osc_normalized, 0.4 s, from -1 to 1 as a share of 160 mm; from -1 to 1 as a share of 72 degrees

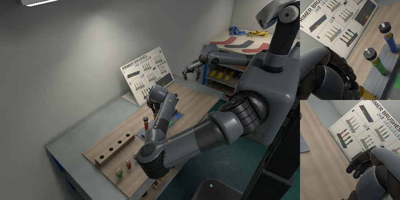R 475 -311 174, 1 0 -100, 94 35 1, 55, tips 16 10 124, 27 82 124, 6 82 124, -13 40 67. L 511 63 156, -1 0 -100, -80 61 1, 19, tips 18 -28 123, 25 -63 124, 6 -64 124, -13 -40 62. Camera 38 711 875, 48 -61 -63, -81 -58 -6

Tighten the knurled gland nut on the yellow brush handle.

[0.000, 0.000, 0.000, 0.000, 0.000, 0.000, -0.15, 0.000, 0.000, 0.000, 0.000, 0.000, 0.000, 0.000, 0.000, 0.000, 0.000, 0.000, 0.000, 0.000, 0.003, 0.001, -0.004, -0.005, -0.131, 0.93, -0.010, 0.022, 0.003, 0.000, 0.000, 0.000, 0.000, -0.007, 0.001, -0.001, -0.006, -0.026]
